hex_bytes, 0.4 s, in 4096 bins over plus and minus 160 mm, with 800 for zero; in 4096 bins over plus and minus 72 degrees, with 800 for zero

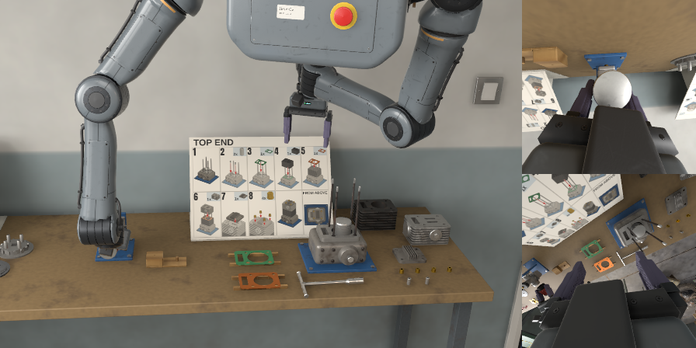R 142 595 1698, 0 100 0, 97 0 -23, 94. L -360 837 1552, -17 55 82, -97 -23 -5, 53. Base. Camera 927, 1 38 92, 100 -3 0

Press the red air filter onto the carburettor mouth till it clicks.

8008008008008008000007D880C8187DC7B378C868800800800
